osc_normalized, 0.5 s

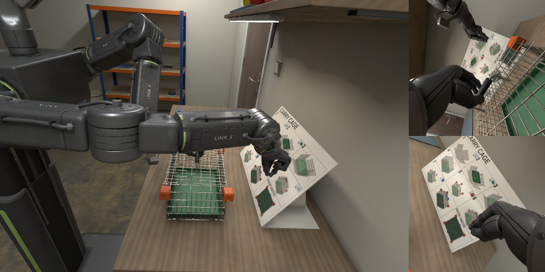R 733 -94 1032, 0 0 -100, 85 53 0, 0, tips 11 35 103, 20 40 105, 4 42 104, -8 35 50, -18 34 45. L 518 0 1019, 36 43 -83, -92 1 -40, 8, tips 11 -28 104, 20 -50 105, 5 -49 105, -9 -36 47, -18 -35 42. Base. Camera 525 -568 1409, 2 87 -49, 100 1 6

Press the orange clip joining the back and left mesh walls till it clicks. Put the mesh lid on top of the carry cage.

[-0.002, -0.002, 0.001, 0.000, 0.000, 0.000, 1.00, 0.000, 0.000, 0.000, 0.000, 0.000, 0.000, 0.000, 0.000, 0.000, 0.000, 0.000, 0.000, 0.000, 0.000, 0.000, 0.001, -0.001, -0.010, 0.000, 0.000, 0.000, 0.68, -0.004, 0.082, 0.022, 0.008, -0.060, 0.016, 0.002, -0.040, 0.014, 0.000, 0.000, 0.000, 0.000, 0.000, 0.000, 0.000, 0.000, 0.000]
